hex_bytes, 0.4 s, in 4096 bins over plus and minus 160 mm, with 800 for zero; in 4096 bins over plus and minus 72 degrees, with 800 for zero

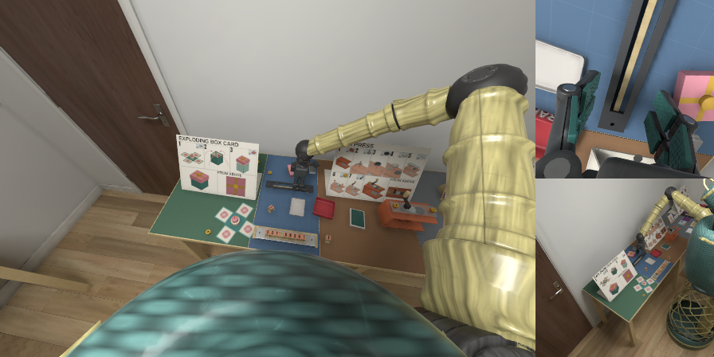R 159 746 576, 0 100 5, 14 -5 99, 66. Base. Camera 820, 0 78 62, 100 0 0

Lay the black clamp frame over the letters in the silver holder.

7BF81F8958427FC802692800800800
